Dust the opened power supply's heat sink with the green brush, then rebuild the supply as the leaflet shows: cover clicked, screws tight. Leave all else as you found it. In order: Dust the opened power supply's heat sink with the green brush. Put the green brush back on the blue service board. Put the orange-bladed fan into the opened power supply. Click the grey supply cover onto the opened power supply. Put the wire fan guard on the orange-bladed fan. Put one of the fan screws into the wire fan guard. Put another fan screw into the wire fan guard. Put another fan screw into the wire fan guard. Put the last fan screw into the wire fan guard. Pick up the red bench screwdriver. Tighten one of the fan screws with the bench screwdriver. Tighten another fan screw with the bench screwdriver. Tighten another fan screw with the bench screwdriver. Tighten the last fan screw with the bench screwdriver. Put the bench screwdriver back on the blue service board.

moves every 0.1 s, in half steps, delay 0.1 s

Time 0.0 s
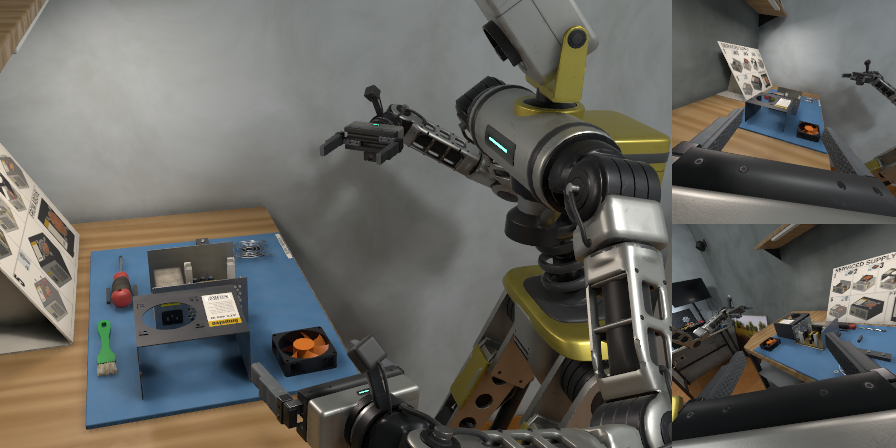C524 R507602567454507412412504547110e599628610 L494611410449507586586507551110e583625397

hold
B501500495
B504500483
B509500467
R499500502 L496500502 B513499451
B516499440
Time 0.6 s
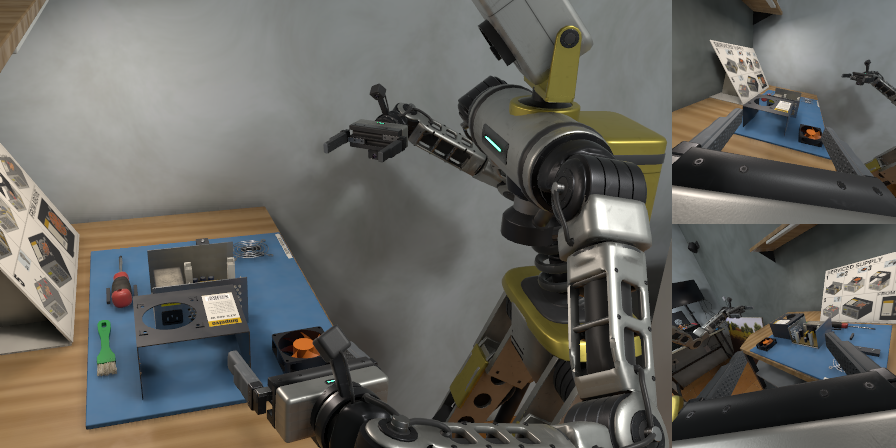C524 R509602571449507414414504551110e602628609 L487610414453507588588507547110e576625397

B518499433
R502500501 B518499431
B517499433
B515499441
B512499452
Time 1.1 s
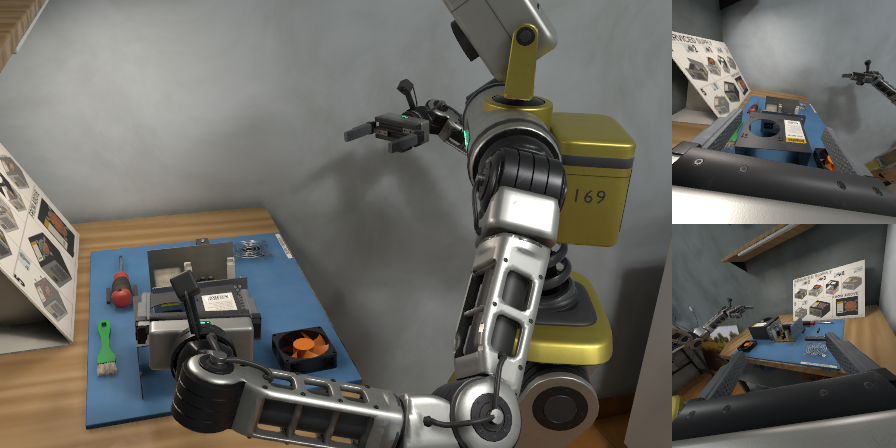C524 R518602590429507430430504572110e616628603 L455611445478507597597507522110e540625403

R498500499 B509500467
B504500484
R498500496 L502500497
hold
R500500500
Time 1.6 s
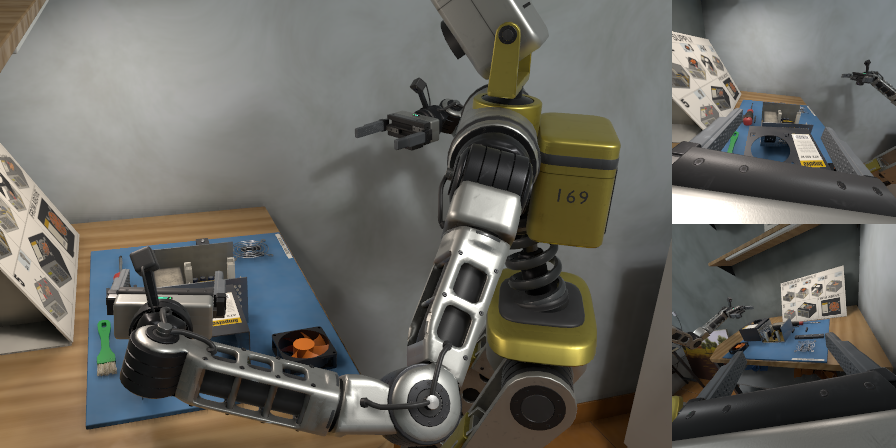C524 R521602595423507436437504577110e622628600 L448611456486507599599507514110e525625409

hold
hold
hold
L490484508492498479494
L482468519485494454485
L474464529479490434500
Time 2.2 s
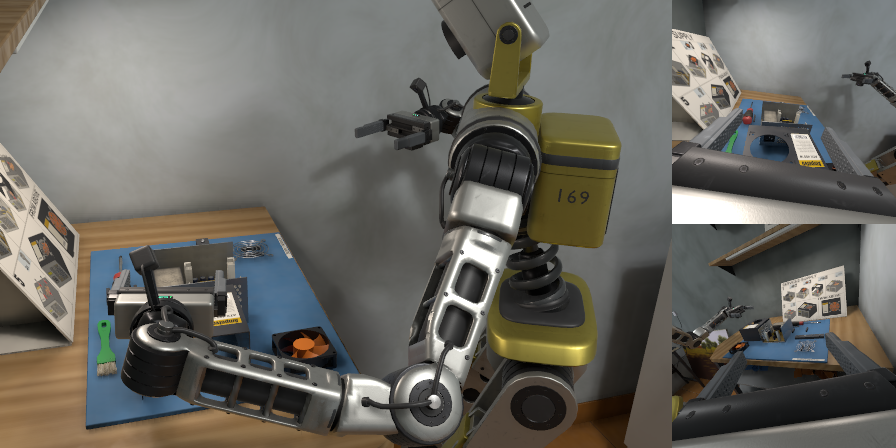C524 R521602595423507436436504577110e622628600 L447609456486510599599501514104e524623408

L470476531476484423491
L466492531475476417500
L466510531475470417492
L467522529474464419500
L468526530473460424492
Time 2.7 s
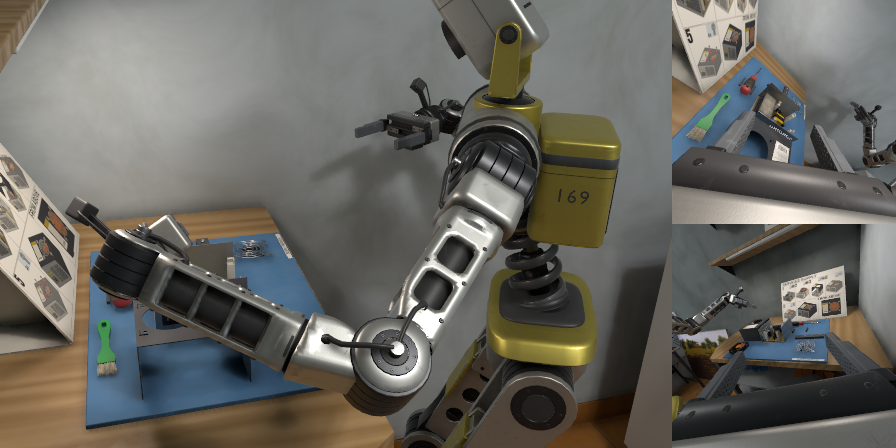C524 R521602595423507436436504577110e622628600 L439605464487540591574443535078e513606403

L468528530472456425500
L467530529473452428492
L467528529473446433500
L468528530471442436492
L469526528470438440500e450486554
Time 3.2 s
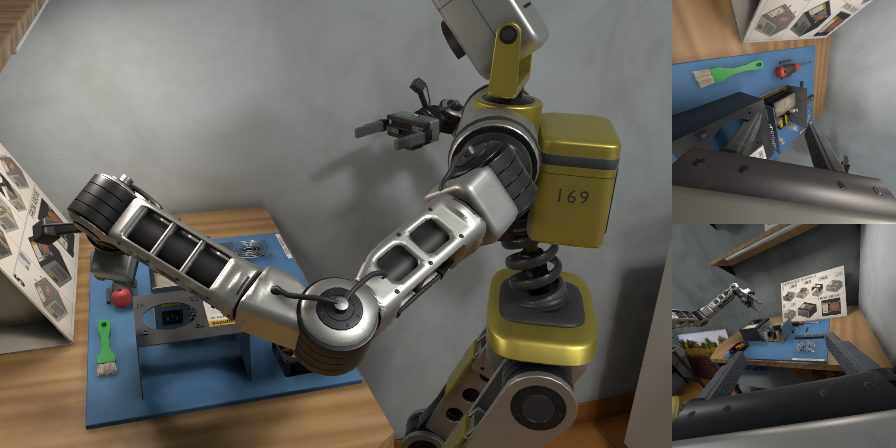C524 R521602595423507436437504577110e622628600 L430613472490568572504428569062e500599411

L468526527470434445491
L468528527470430449500
L468526527468428456492
L468526527468426460500
L468528527468424464495
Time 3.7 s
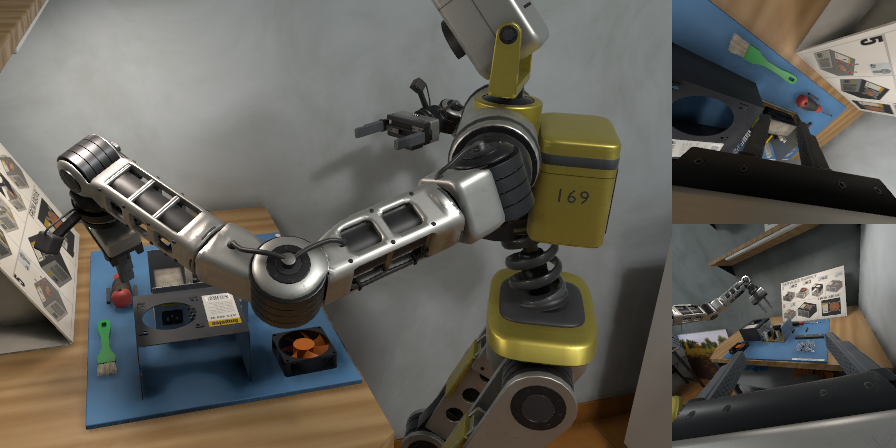C524 R521602595423507436437504577110e622628600 L421620480494589545432464563037e487594426

L468538527466422471500
L469550526466420475500
L472564523469418482500
L474572520472420488500
L479564516476434493500
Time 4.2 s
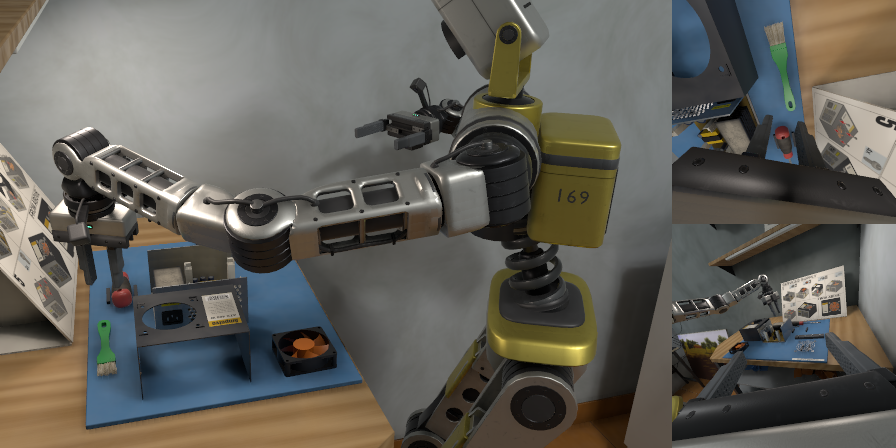C524 R521602595423507436437504577110e622628600 L413630486498599516401497511032e478589449

L486544512483454497500
L492522505493476500500
hold
L499502497500498500500
hold
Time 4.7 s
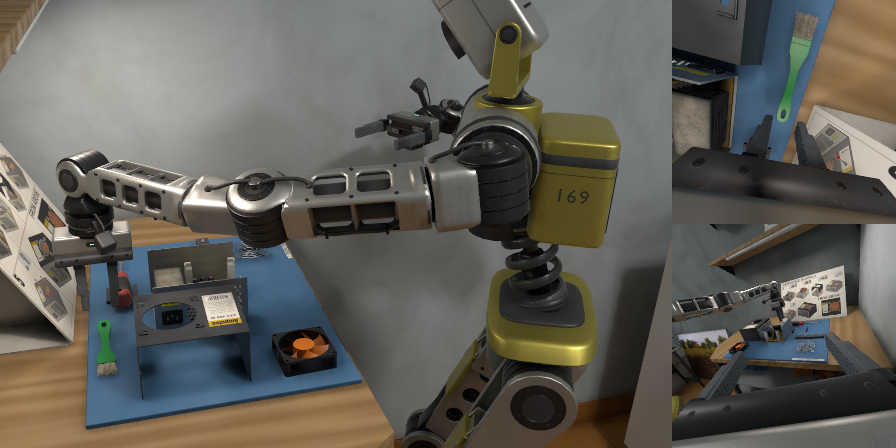C524 R521602595423507436436504577110e622628600 L410642489500600500405500468032e477588463

L501500503
hold
hold
hold
L500524500
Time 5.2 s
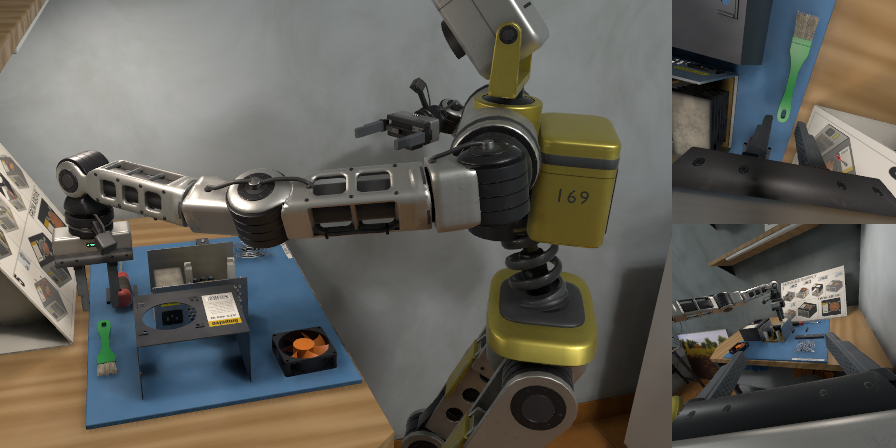C524 R521602595423507436436504577110e622628600 L410642489500600500406500467032e477588463

L500544500
L503550499
L501538498
L501524498
hold
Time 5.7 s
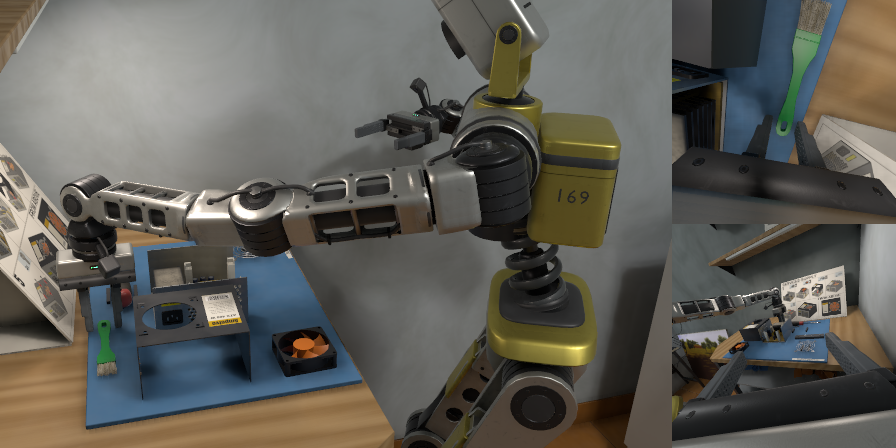C524 R521602595423507436436504577110e622628600 L410652489500600500406500467032e478592465

hold
L500500500501500498468
hold
L499500502500500500500
hold
hold
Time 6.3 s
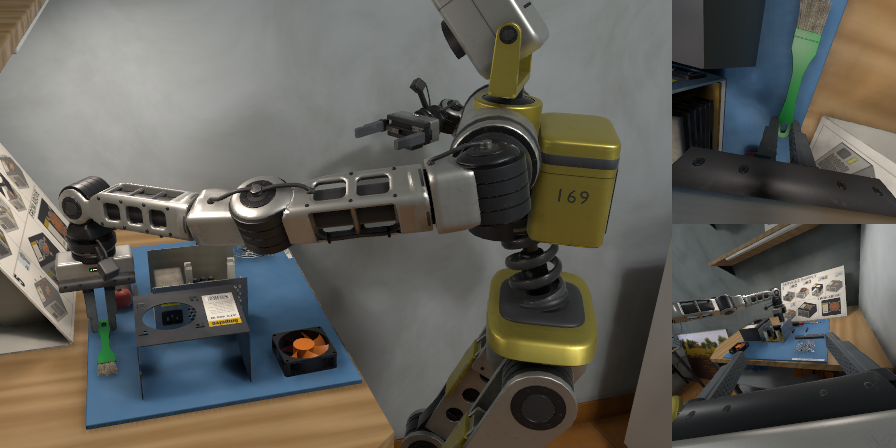C524 R521602595423507436436504577110e622628600 L410652489500600500405501467016e478592466

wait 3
L500492500
L500478500502500501500
L503450502506500501500
L507424504511502504500
L511402504518502506500
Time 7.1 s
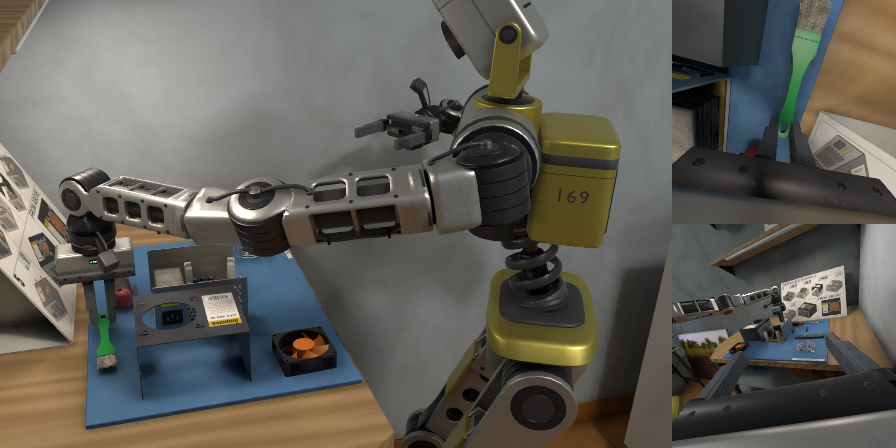C524 R521602595423507436436504577110e622628600 L410647489500600502405500467016e478591462

L515394506522500506500
L517396510528500507500
L521406512532502509500
L522422513533502510500e517514445
L522438513536502510500
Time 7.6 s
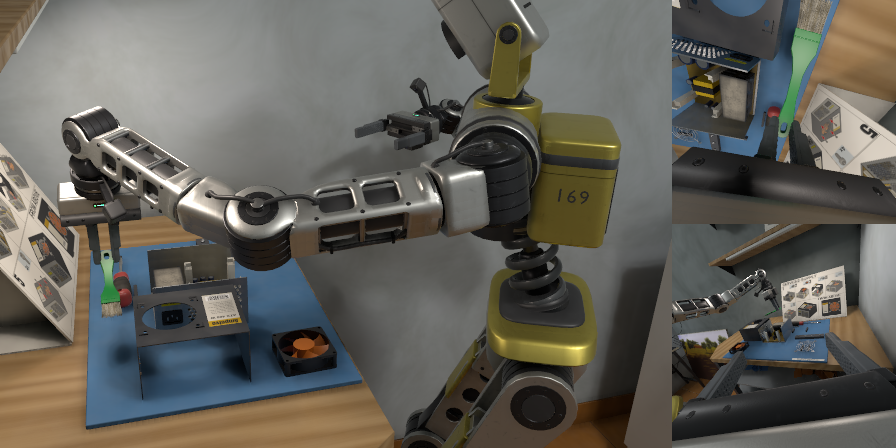C524 R521602595423507436436504577110e621628600 L414620491492597524405500468016e479588444

L522450513536500510500
L523452512536500510500
L523452512538502511500
L522450513538502511500
L523450512535502511500
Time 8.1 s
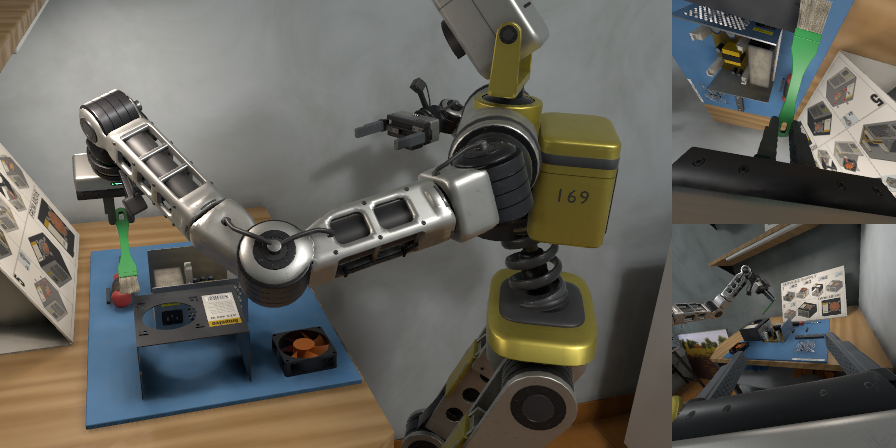C524 R521602595423507436436504577110e622628600 L420605495483582554405500469016e484594432

L523450512535502511500
L523448512536502510500
L522448511536500510500
L523452509537500513500
L524458510537502513500
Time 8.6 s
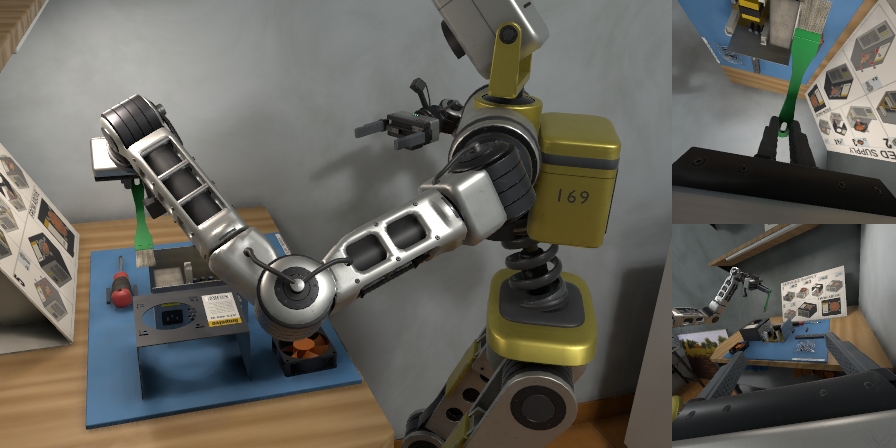C524 R521602595423507436436504577110e622628600 L426591498476558578405500470016e490601424

L525476508536502510500
L523500509536502510500
L521534508533502510500e550572495
L519560507527502509500e555576502
L512558503518500506500
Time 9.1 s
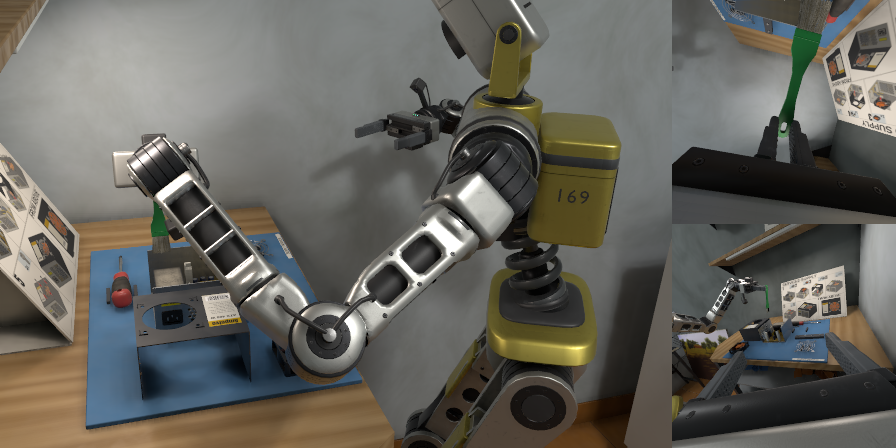C524 R521602595423507436436504577110e622628600 L433589500472527592404499471016e500614420

L506542501511500502500
L503522502504500500500
hold
hold
hold
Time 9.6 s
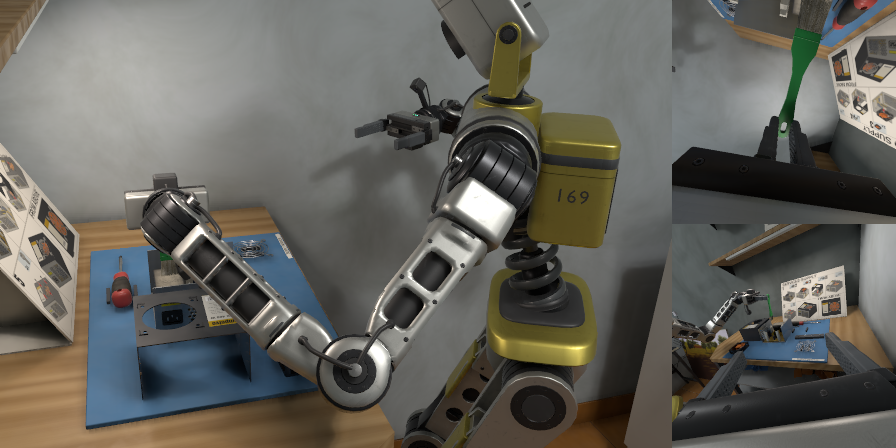C524 R521602595423507436436504577110e622628600 L435598501471517594404500471016e507623420

hold
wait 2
L498522508
L495540513
L495542513
L500532507497500501500
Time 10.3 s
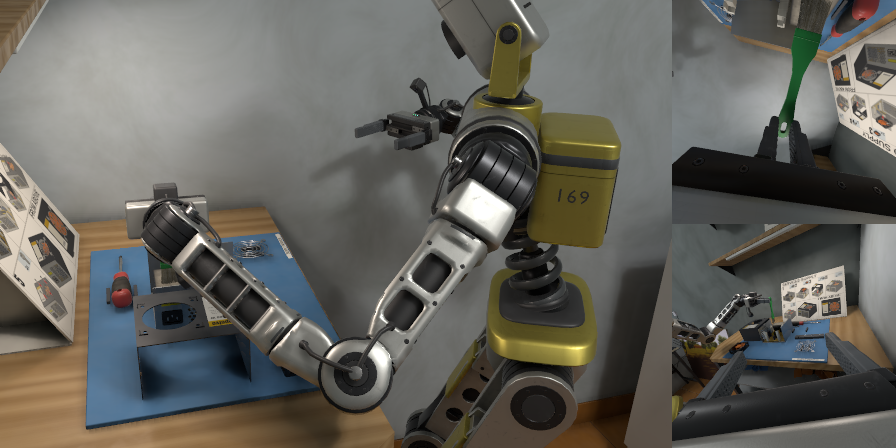C524 R521602595423507436436504577110e622628600 L434602502471517594404500471016e508624422

L510518506
L516510505
L505510503
L491510499
L481510496
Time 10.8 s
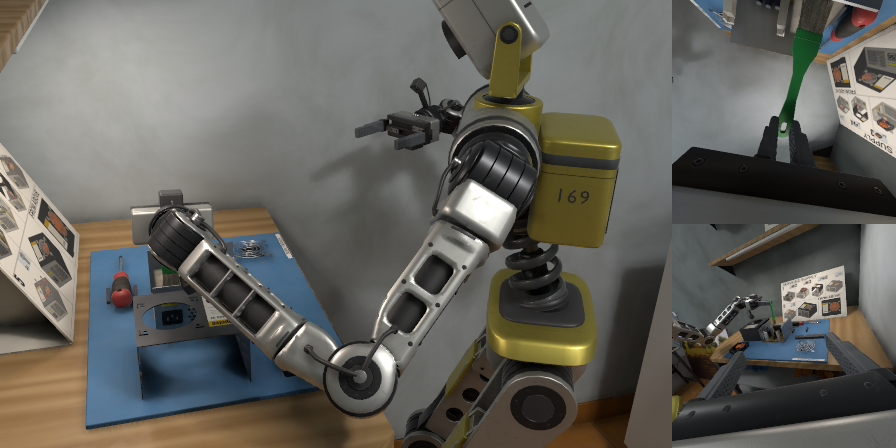C524 R521602595423507436436504577110e622628600 L435605503471517594404498471016e510626422

L480510495
L490510497
L506510501
L519510504
L520510505
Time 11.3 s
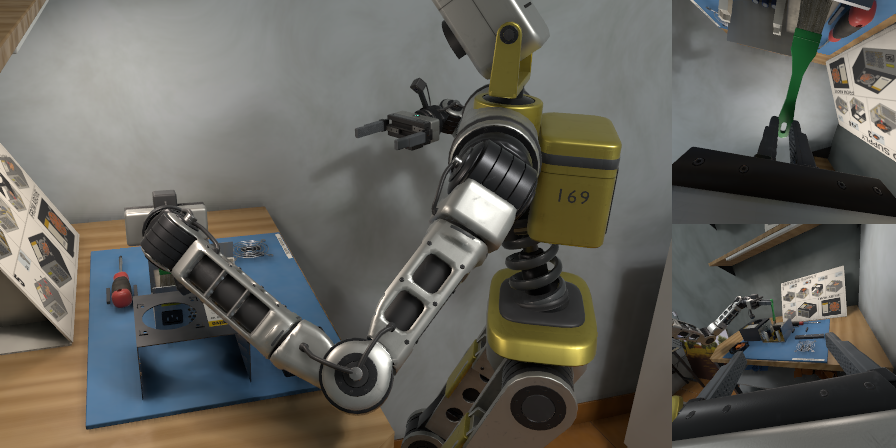C524 R521602595423507436436504577110e622628600 L434605503471517594404498471016e508625422

L508510502
L492510498
L480510495
L480510495
L492508498
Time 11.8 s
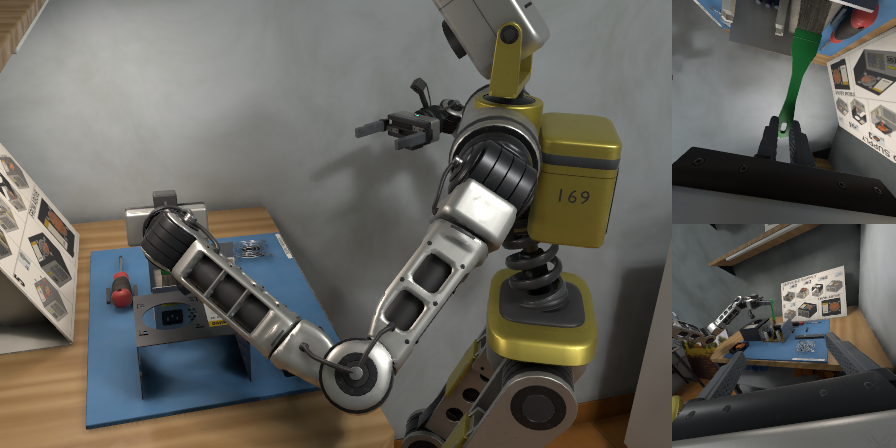C524 R521602595423507436436504577110e622628600 L433605503472518594404500471016e508625422

L509508501
L519508504
L520508505
L508510502
L489510498
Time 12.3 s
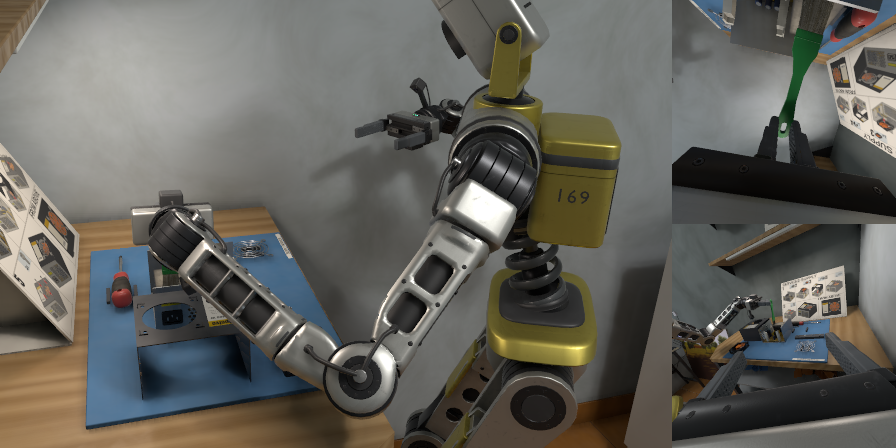C524 R521602595423507436436504577110e621628600 L435605503470517594405497470016e510626421

L480510495
L478508494
L492508498
L508508502e509510501
L520508505
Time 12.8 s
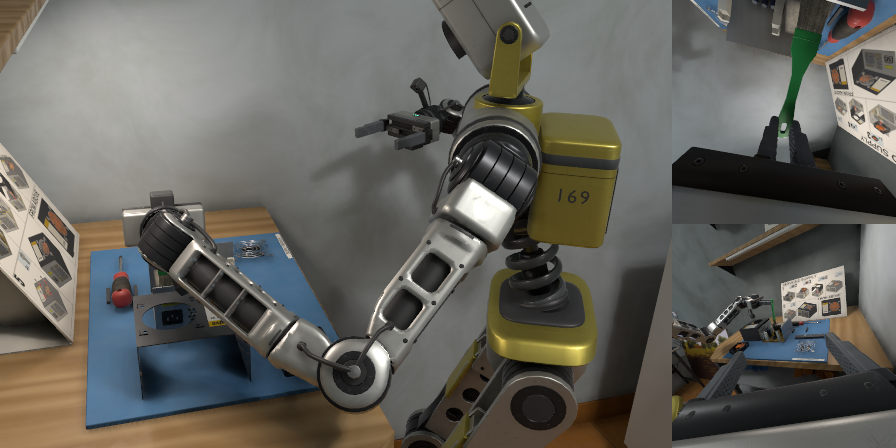C524 R521602595423507436436504577110e622628600 L433605503471518594404499471016e508625422

L522508506
L508508502
L489508498
L480508495
L478508494
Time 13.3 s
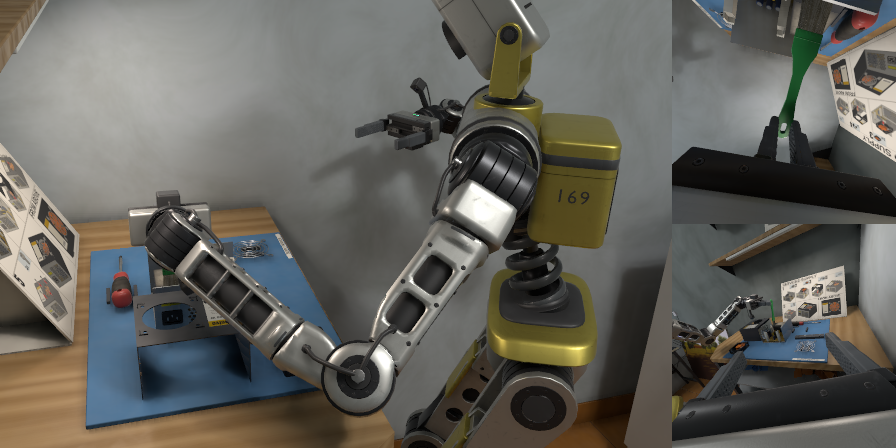C524 R521602595423507436436504577110e621628600 L434606503471518594404499471016e509626422

L493506496
L507506504
L508502514
L499498525
L493502531
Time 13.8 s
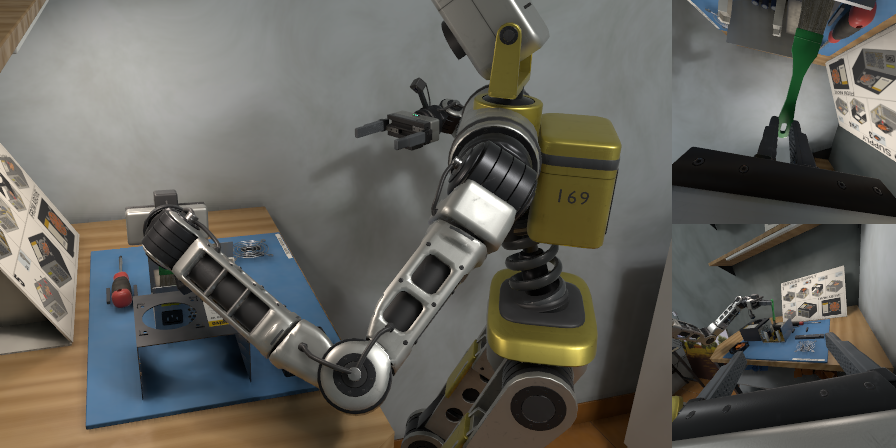C524 R521602595423507436436504577110e621628600 L433606504471518594404498471016e508625423

L493506528
L505506519
L513504513
L504504505
L489504496
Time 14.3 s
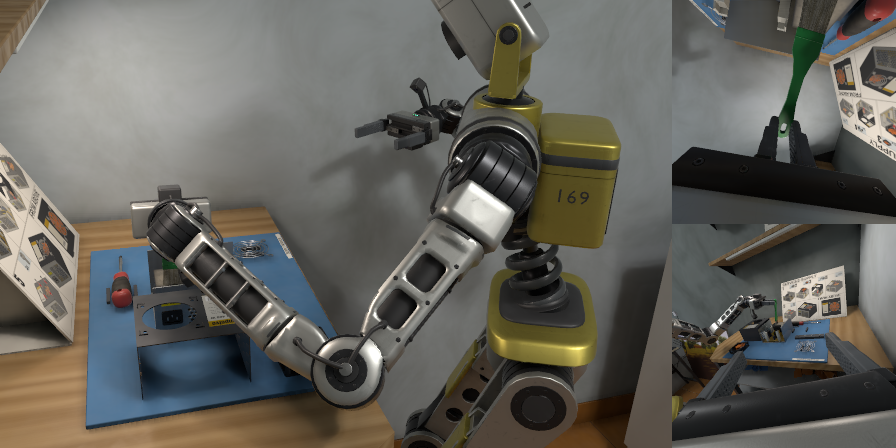C524 R521602595423507436436504577110e621628600 L433606510471518594404498471016e506626425

L479504492
L479504492
L492504498
L511504502
L520502505
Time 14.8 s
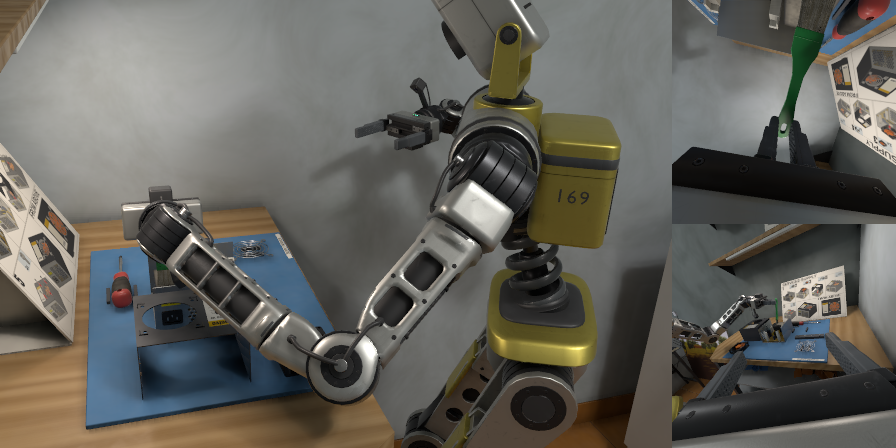C524 R521602595423507436436504577110e622628600 L431606509471518594404499471016e505625427

L520504505
L506504501
L490502497
L478502494
L478502494
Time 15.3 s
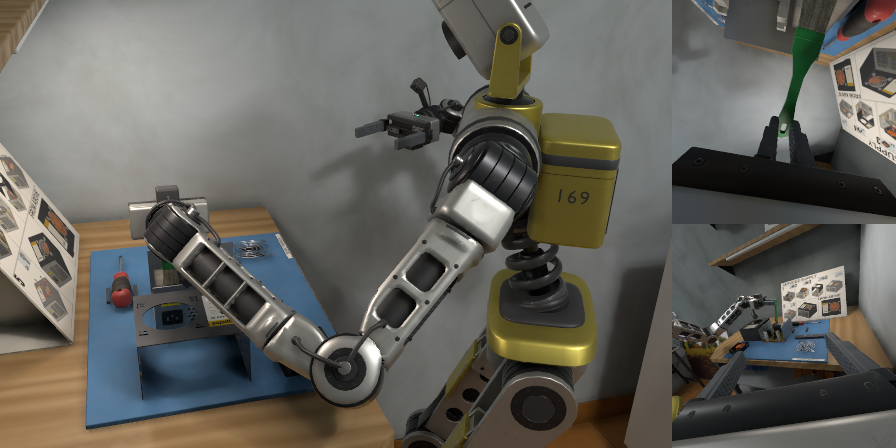C524 R521602595423507436436504577110e621628600 L432606509472518594404500471016e506626426

L495502497
L512502503
L520502505
L522502506
L516502505
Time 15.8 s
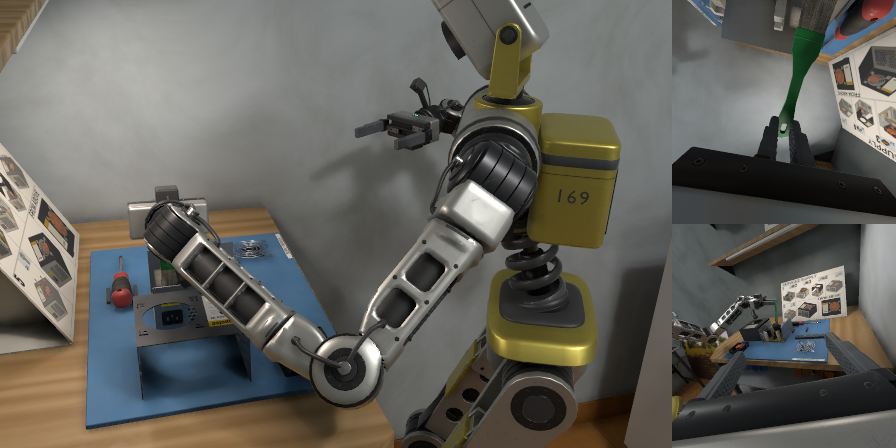C524 R521602595423507436436504577110e621628600 L432606509471518594404498471016e506626426

hold
hold
hold
L492502498
L482502494
L476502493
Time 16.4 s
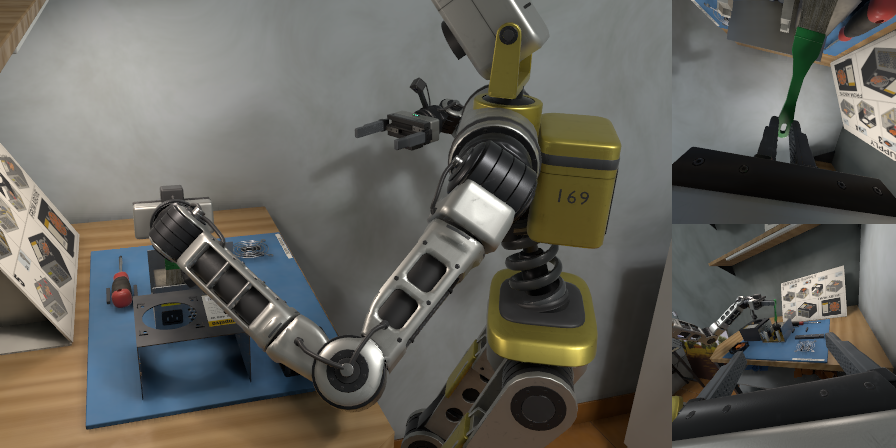C524 R521602595423507436436504577110e621628600 L434606510471518594404499471016e506626425

L478502494
L494502499
L510502503
L520502505
L522502506
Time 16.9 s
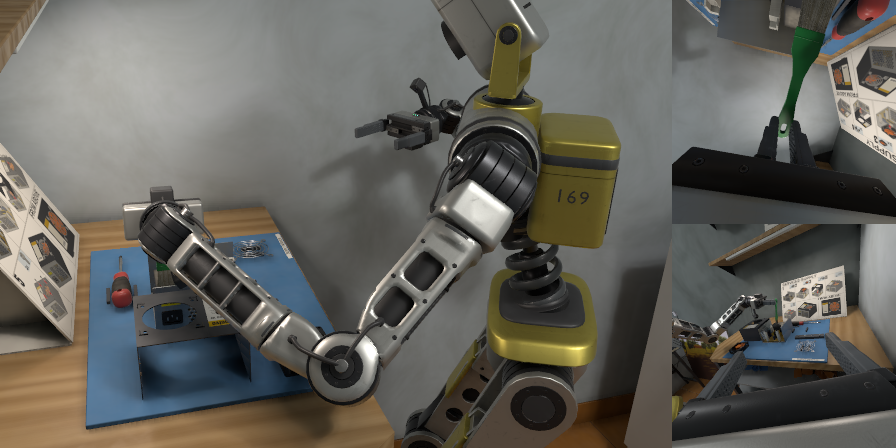C524 R521602595423507436436504577110e621628600 L431606509471518594404499471016e505625426

L505502503e504506505
L489502498
L478502494
L478500494
L494500499
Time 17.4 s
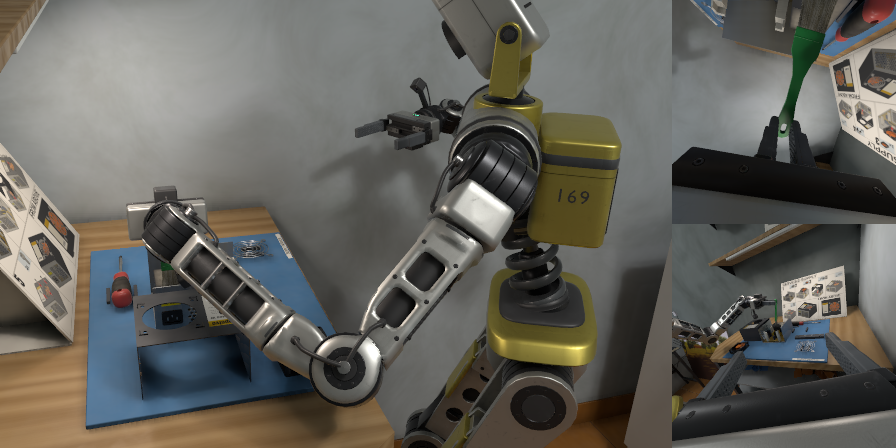C524 R521602595423507436436504577110e622628600 L432606509472518594404500471016e505626426

L509500505
L510496515
L499492525
L492496530
L493506528
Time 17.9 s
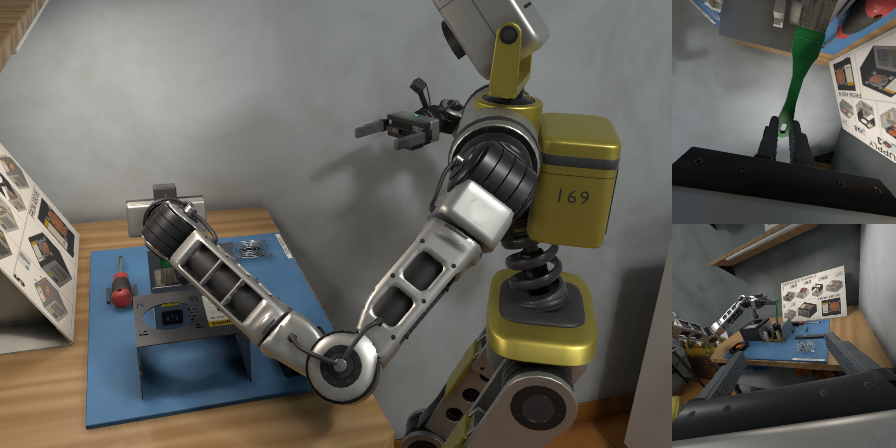C524 R521602595423507436436504577110e622628600 L432606511471519594404499471016e504625428

L503506518
L513502510
L504500500
L489500496
L478500494
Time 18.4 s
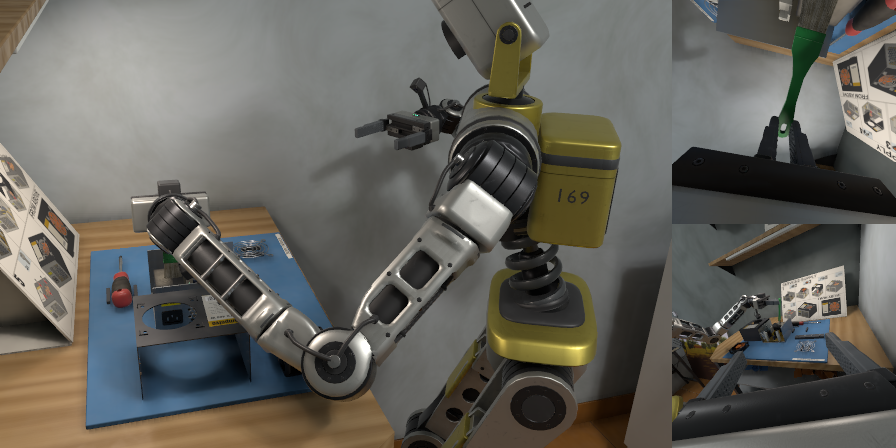C524 R521602595423507436436504577110e622628600 L432606516471518594404499471016e503626430

L480500495
L496500500
L512500503
L522500506
L520500505
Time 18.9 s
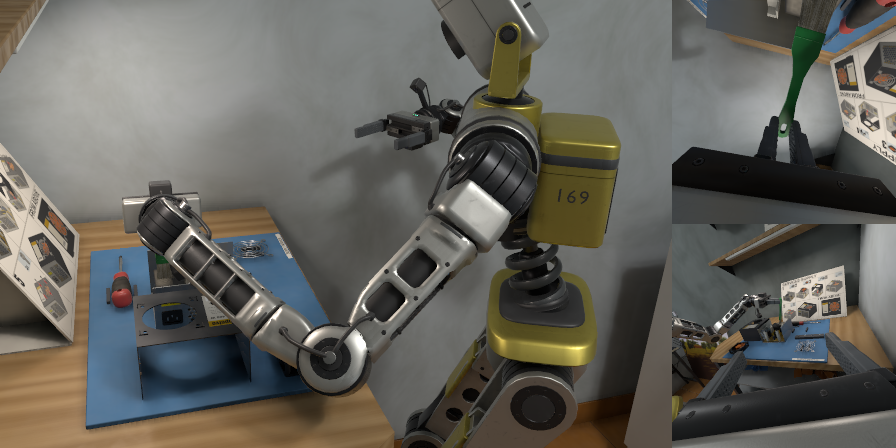C524 R521602595423507436436504577110e622628600 L429606515471518594404499471016e502625430

L503500502
L486500496
L478500494
L481500493
L497500498
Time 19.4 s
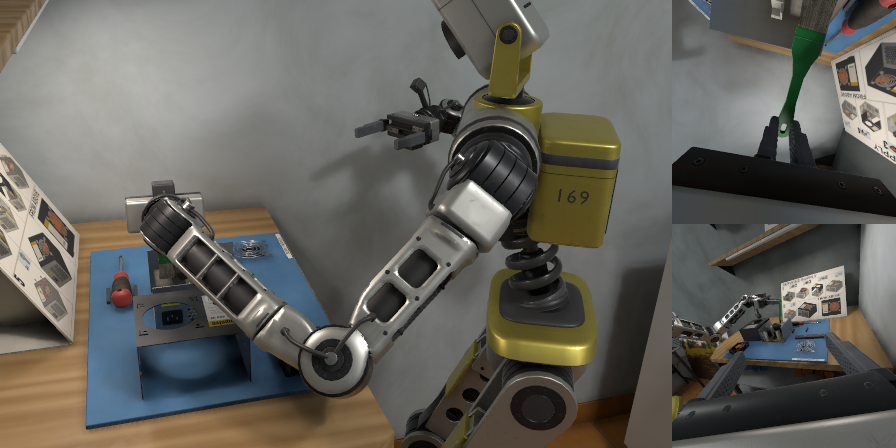C524 R521602595423507436436504577110e622628600 L429606515471518594404499471016e502625430

L512500503
L522500506
L519500507
L503500502
L488500497
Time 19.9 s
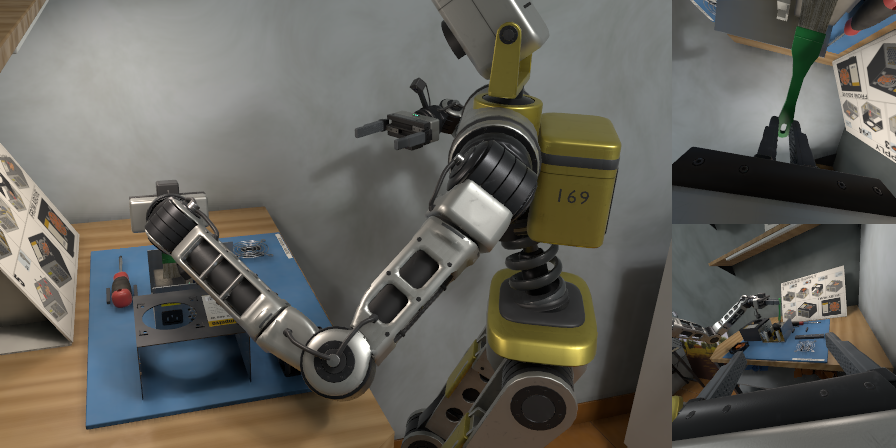C524 R521602595423507436436504577110e622628600 L432606516471518594404499471016e503626429

L478500494
L481500493
L497500498
L512500503
L522500506
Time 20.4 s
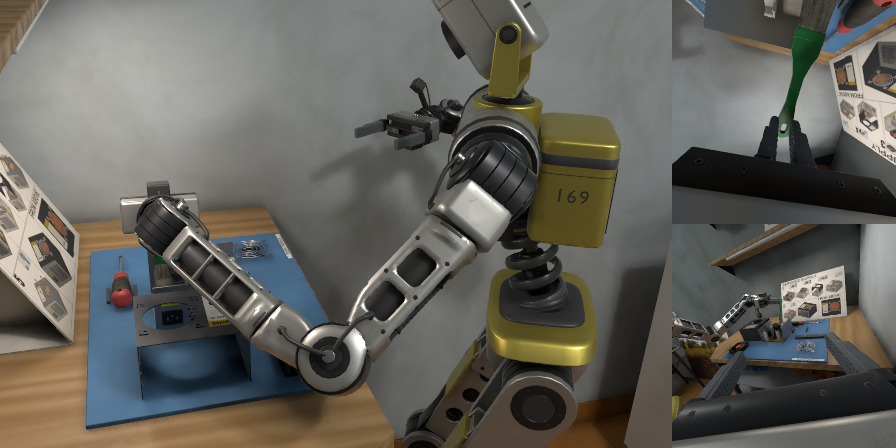C524 R521602595423507436436504577110e622628600 L428606515471518594404499471016e502625430

L519500507
L503500502
L488502497
L478500494
L481500493
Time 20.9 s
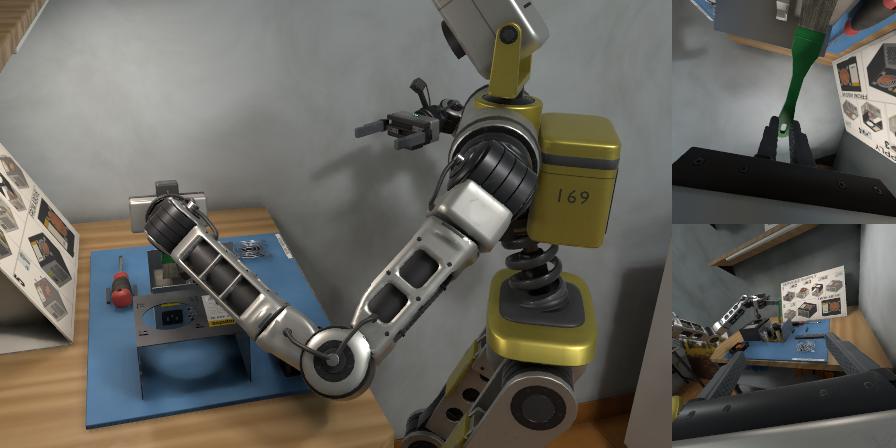C524 R521602595423507436436504577110e622628600 L431606516471518594404499471016e503625430

L497500498
L511498504
L510490506
L502480508
L497480510
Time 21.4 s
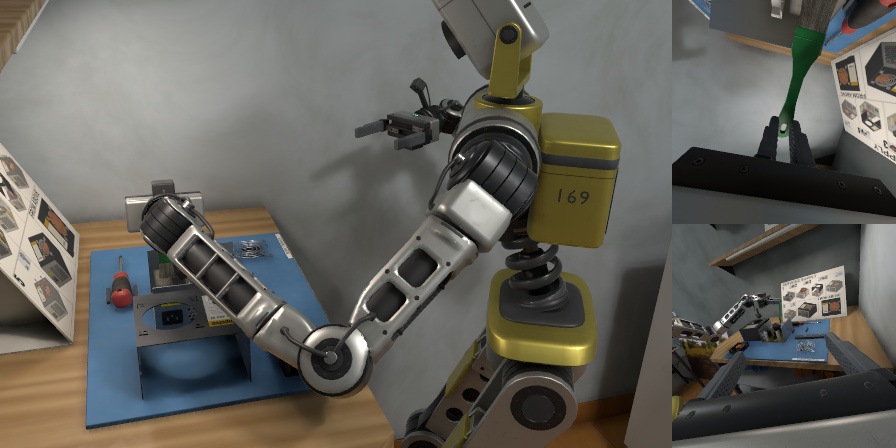C524 R521602595423507436436504577110e622628600 L430606516471518594404499471016e502625430

L497488512e491500515
L497496510e496504514
Le499502506
L500500500
hold
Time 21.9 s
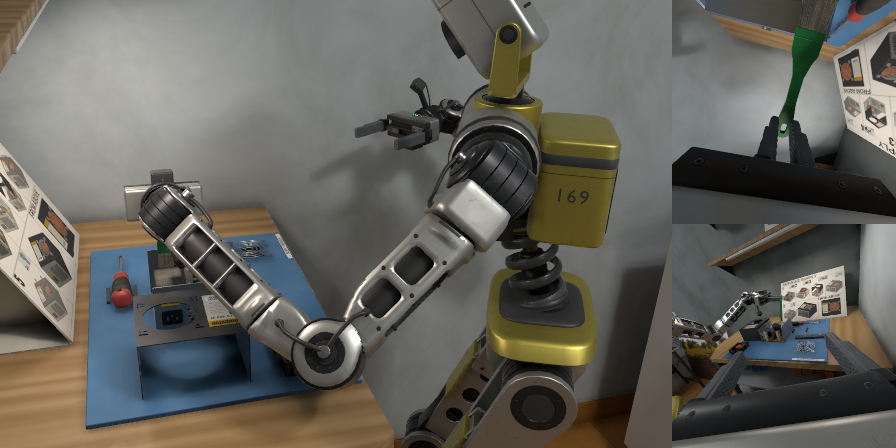C524 R521602595423507436436504577110e622628600 L429603518471518594404499471016e500624432

hold
hold
L493512503
L489522507
L490524508503500499500
L497518505
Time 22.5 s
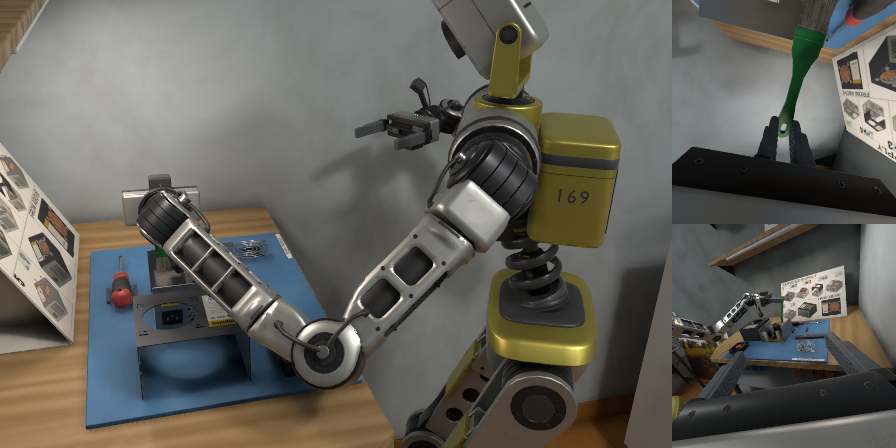C524 R521602595423507436436504577110e622628600 L428606519471518594404499471016e500625433

L509510505500500500500
L517510507
L505510503
L489510496
L476510493
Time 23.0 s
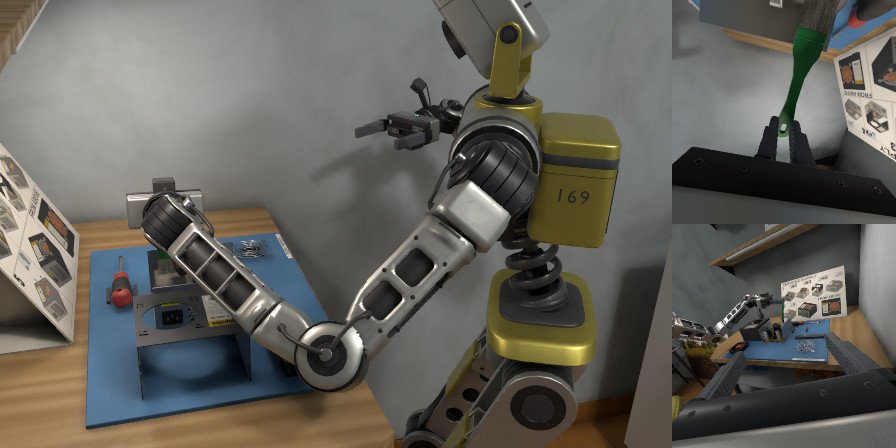C524 R521602595423507436436504577110e622628600 L429606520471517594404499471016e501626434

L475510492
L490510497
L511508502
L525508505
L526510506
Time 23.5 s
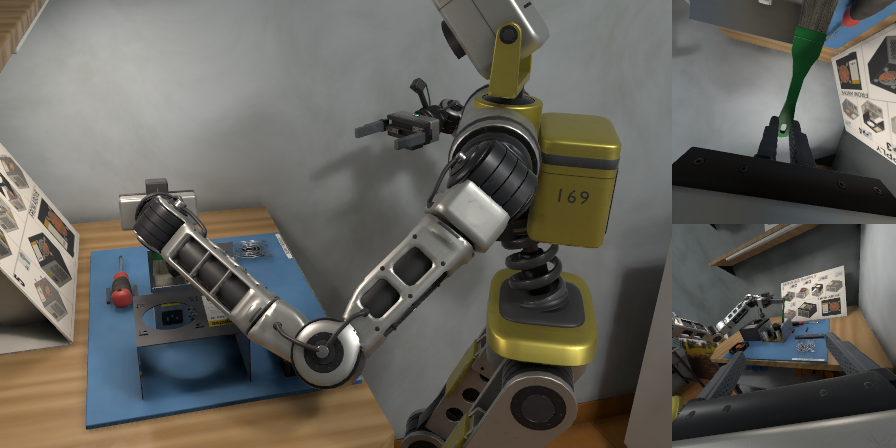C524 R521602595423507436436504577110e622628600 L427607519471517594404498471016e500625434

L508510502
L488508497
L475508492
L473508491
L490508497
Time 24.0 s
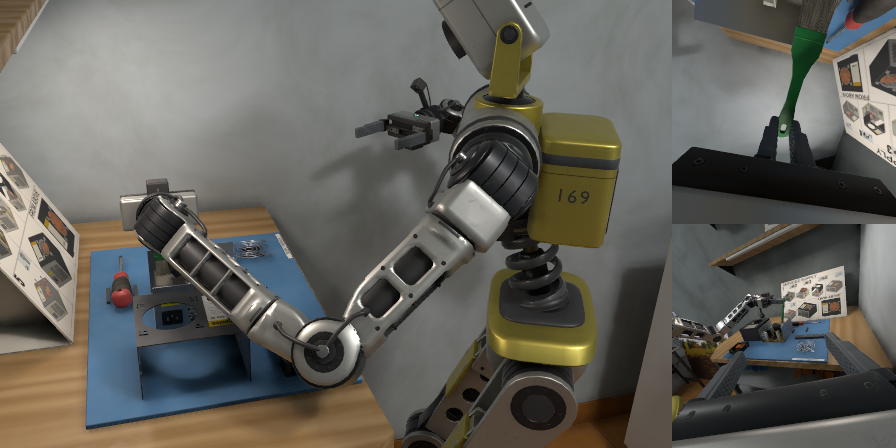C524 R521602595423507436436504577110e622628600 L426607519472517594404500471016e500625434

L512508503
L526508506
L526508506
L508508502
L486508496
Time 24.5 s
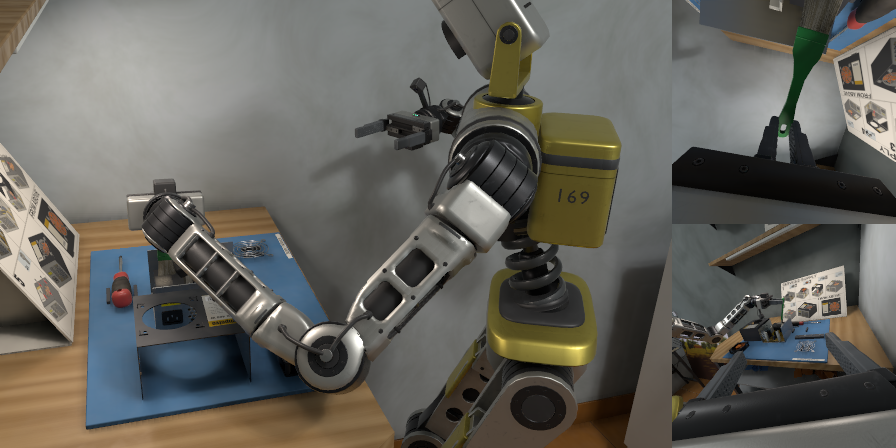C524 R521602595423507436436504577110e622628600 L429607520471517594404498471016e501626433

L475506492
L475506492
L492506498
L512506503
L525506505
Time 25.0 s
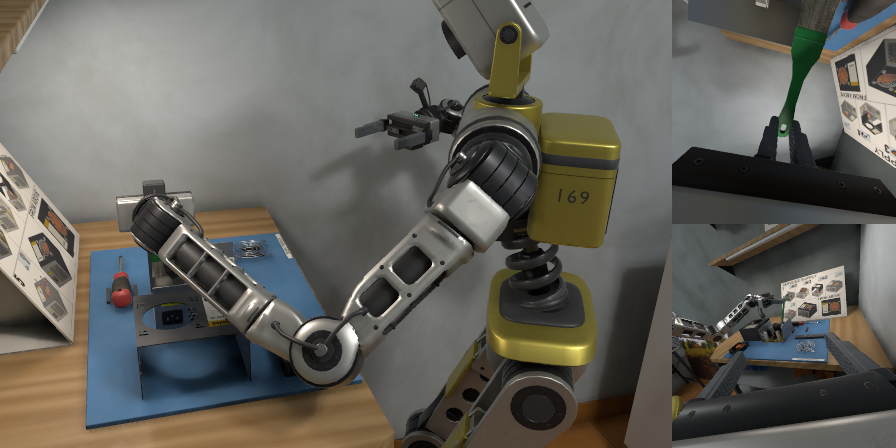C524 R521602595423507436436504577110e622628600 L426607519471517594404499471016e500625434

L526506506
L508506502
L486506496
L475506492
L475504492
